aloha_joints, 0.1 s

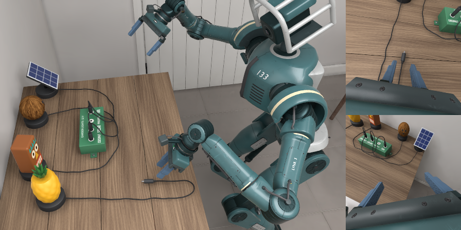R joints 63 53 -23 117 -114 97 -1, 508 -276 1047, 71 18 -68, 53 -78 34, 110. L joints 59 60 -45 121 -120 87 42, 501 264 908, 58 -7 -82, -13 -99 -1, 36. Torso joints 267. Base. Camera 573 1009 1847, -11 -72 -68, -99 15 -1
[1.023, 1.047, -0.789, 2.108, -2.098, 1.512, 0.729, 0.33, 1.098, 0.929, -0.408, 2.035, -1.994, 1.689, -0.009, 1.00, 0.267, 0.000, 0.000, 0.000]

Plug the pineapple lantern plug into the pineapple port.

[1.014, 1.030, -0.802, 2.083, -2.120, 1.496, 0.721, 0.32, 1.098, 0.929, -0.408, 2.034, -1.994, 1.688, -0.010, 1.00, 0.267, 0.000, 0.000, 0.000]
